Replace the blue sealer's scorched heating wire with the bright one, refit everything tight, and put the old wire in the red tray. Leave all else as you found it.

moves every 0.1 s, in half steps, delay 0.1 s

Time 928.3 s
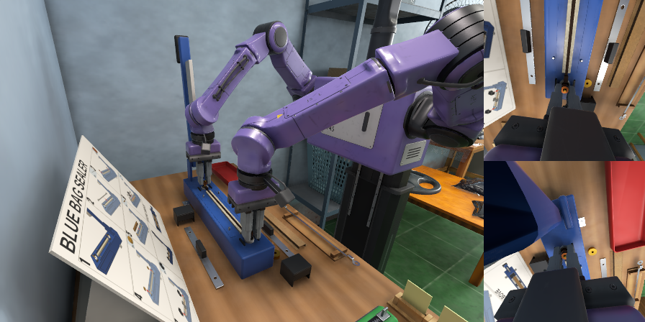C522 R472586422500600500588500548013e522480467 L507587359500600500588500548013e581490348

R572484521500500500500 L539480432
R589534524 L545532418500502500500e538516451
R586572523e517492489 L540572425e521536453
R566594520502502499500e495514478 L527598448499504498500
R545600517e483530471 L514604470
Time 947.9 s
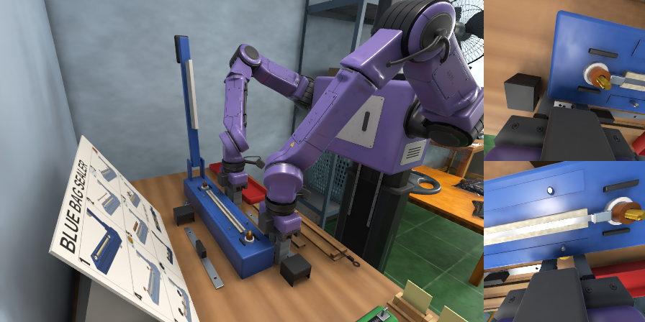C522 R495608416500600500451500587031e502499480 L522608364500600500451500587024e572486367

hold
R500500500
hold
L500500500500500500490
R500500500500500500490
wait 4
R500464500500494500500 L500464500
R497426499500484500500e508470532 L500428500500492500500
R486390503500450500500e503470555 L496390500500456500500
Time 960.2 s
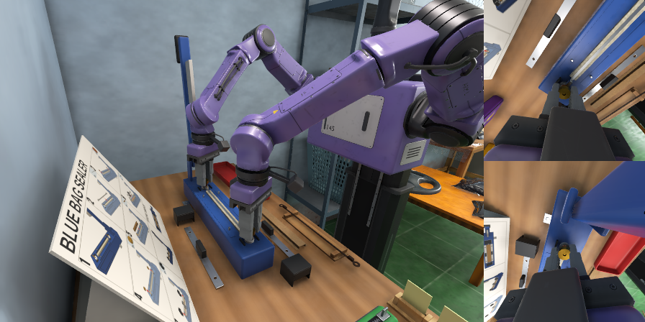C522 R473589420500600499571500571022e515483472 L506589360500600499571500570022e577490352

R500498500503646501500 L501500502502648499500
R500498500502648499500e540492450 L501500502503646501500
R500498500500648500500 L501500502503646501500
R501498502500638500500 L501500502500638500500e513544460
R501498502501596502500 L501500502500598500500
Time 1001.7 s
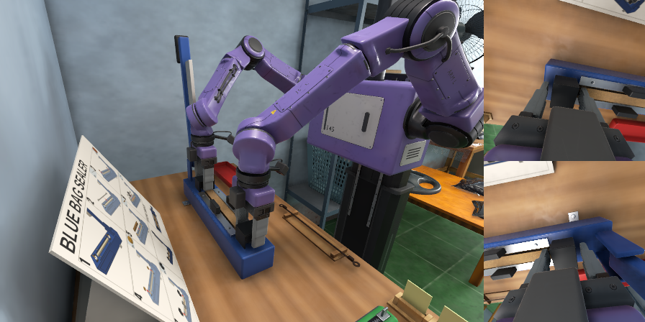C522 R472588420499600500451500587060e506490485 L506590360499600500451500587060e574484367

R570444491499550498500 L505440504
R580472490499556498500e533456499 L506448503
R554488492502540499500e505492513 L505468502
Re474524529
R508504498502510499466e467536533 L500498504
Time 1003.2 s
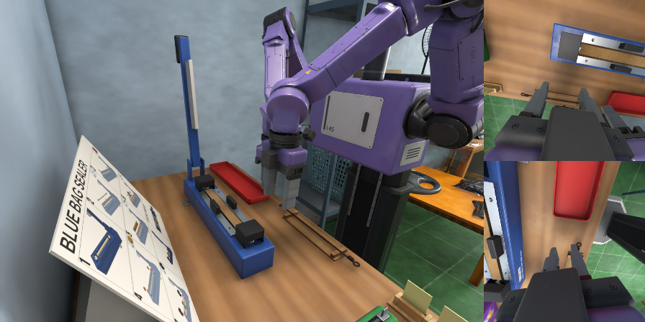C522 R528588412500600500575500566026e536471467 L524573371500600500451500587060e592467374

R546542494500536500500e535508455 L517494511
R521534498e516512469 L509496509
R506522499e502510483
L504498503
hold
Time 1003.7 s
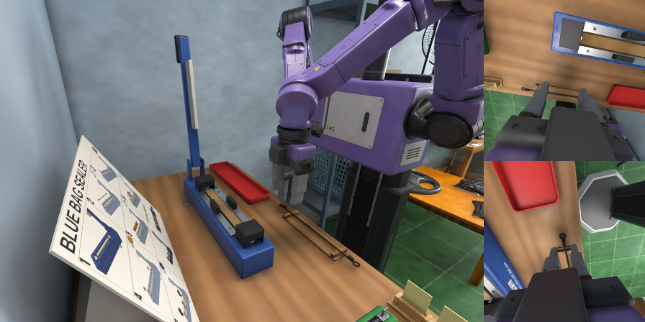C522 R536596411500600500587500549026e540473460 L527571373500600500452500588060e594465374

hold
hold
R500520500499500498494
R498540501e488522477
R499548503e484528474
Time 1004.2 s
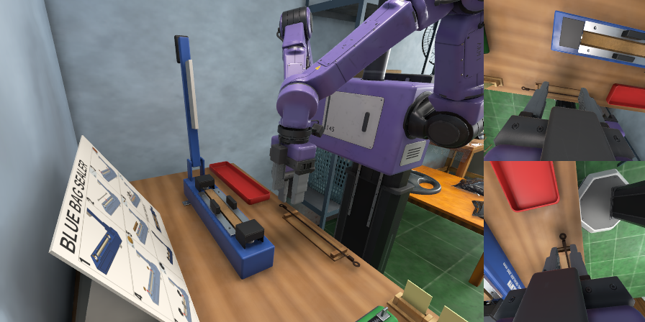C522 R536597411500600500587500549020e540473459 L528571373500600500452500588060e594465374

R498538501e485524481
R500522500e490514489
Re495506496
hold
L500500500
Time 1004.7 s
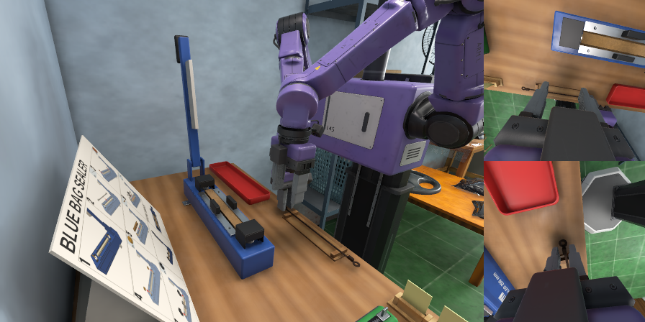C522 R536604411500600500587500549020e537478455 L528571373500600500452500588060e594465374

R500500500500500500480
hold
hold
hold
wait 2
R489472517
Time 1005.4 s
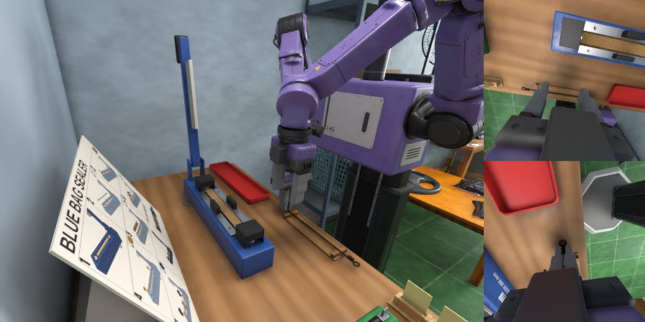C522 R536604411500600500587500549006e537478455 L527571373500600500452500588060e594466374

R475450538
R449450571
R431468601
R417484618
R415490623501498502500
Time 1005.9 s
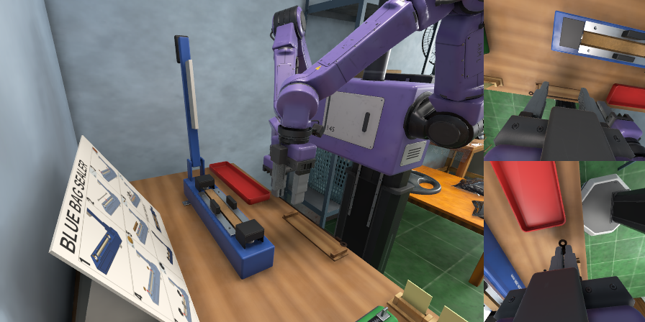C522 R529597421500600499587500549006e535471467 L528571373500600500452500588060e594466374

R413494624
R414494626
R414492626e472496602
R412492627e476502609
R412494627e481508611
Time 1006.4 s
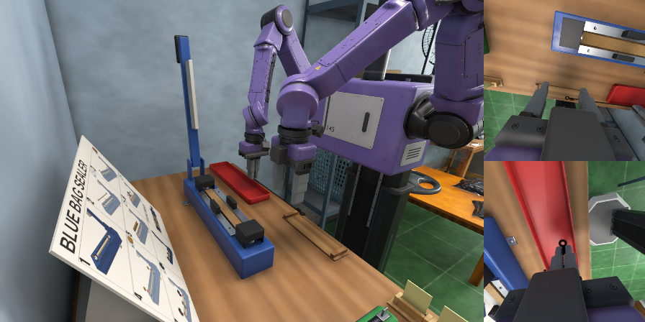C522 R508594451500600499587501550006e527468494 L528571373500600500452500588060e594465374

R412494627503498501500e488514608
R414492626e495518604
R417494622e498522596
R426504606e494526575
R440518585
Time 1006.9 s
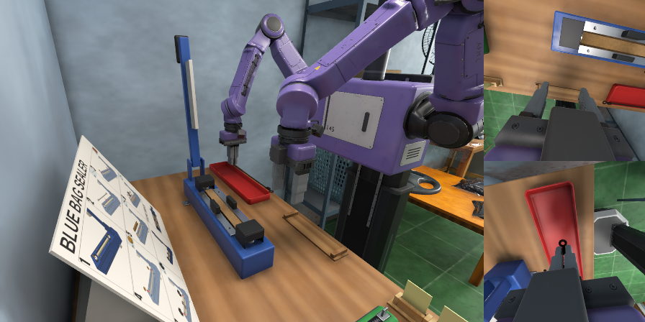C522 R490593477500600499586501551006e525472517 L528571373500600500452500588060e594465374

R461528556
R481530528
R492522511
hold
hold
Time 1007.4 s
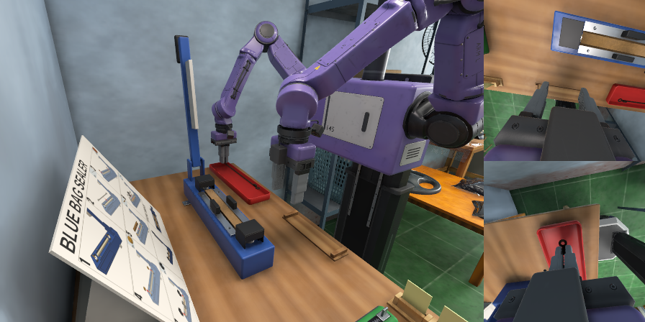C522 R483598487500600500586500551006e522476519 L527571373500600500452500588060e594465374

R500500500
hold
R499502498
R498520496
R496540497500498500500
R499548498
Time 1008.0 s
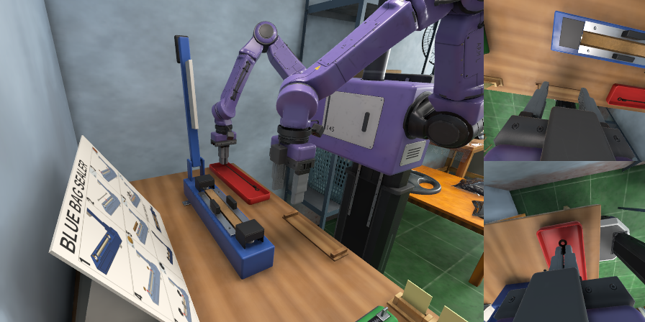C522 R483600486500600500586500551006e519477517 L528571373500600500452500588060e594465374

R499540498
R500524500
R500510500500500500513
hold
hold
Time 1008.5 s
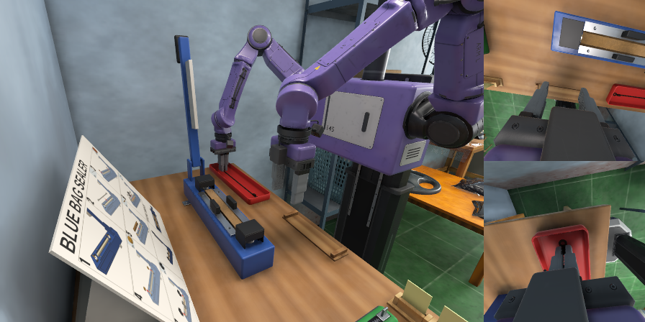C522 R483607486500600500586500551018e516480515 L527571373500600500452500588060e594465374

hold
hold
hold
R500466500e524486524
R500430500500500500530e547470539
R500396500e570458547
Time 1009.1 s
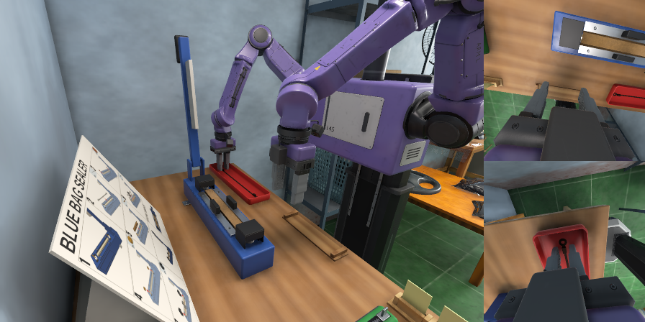C522 R483604486500600500586500551019e516479515 L527571373500600500452500588060e594465374

R503382501e577456544
R502388499e575456522
R502406499e570442461
R503432501e558442420
R500454500e546452411
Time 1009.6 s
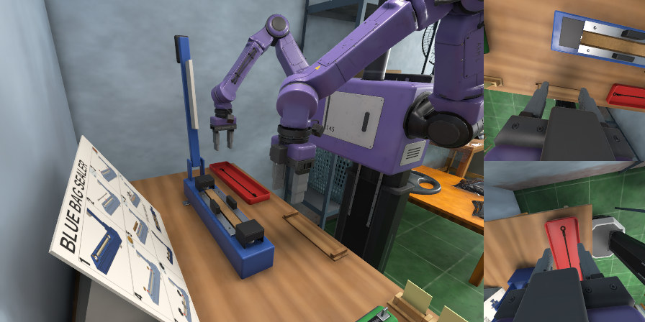C522 R483580487500600500586500551049e535466517 L527571374500600500452500588060e594465374

R499474498e526474441
Re510490472
hold
hold
hold
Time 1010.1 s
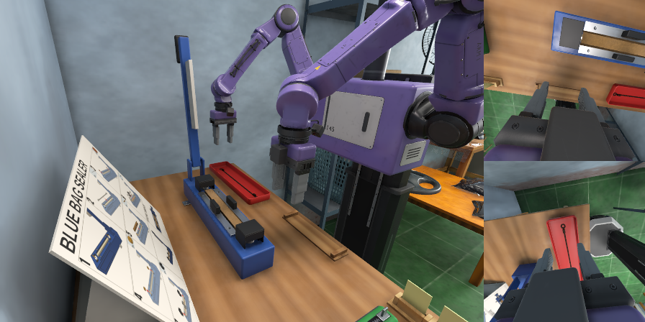C522 R483577486500600500586500551049e538463509 L527571373500600500452500588060e594465374

hold
hold
hold
hold
hold
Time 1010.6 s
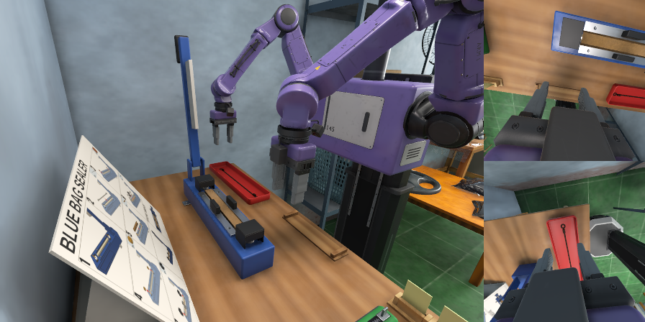C522 R483577486500600500586500551049e538463509 L527571373500600500452500588060e594465374

hold
hold
hold
hold
hold
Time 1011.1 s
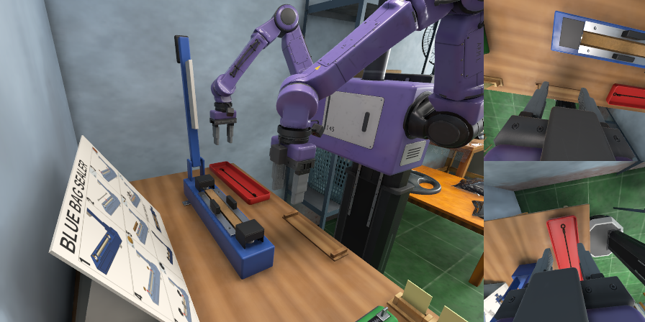C522 R483577486500600500586500551049e538463509 L527571373500600500452500588060e594465374

hold
hold
hold
hold
hold
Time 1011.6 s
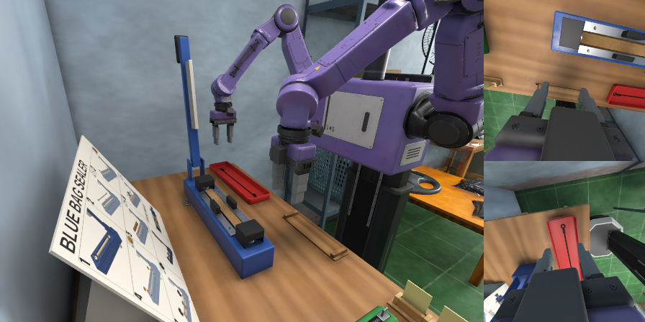C522 R483577486500600500586500551049e538463509 L527571373500600500452500588060e594465374

done
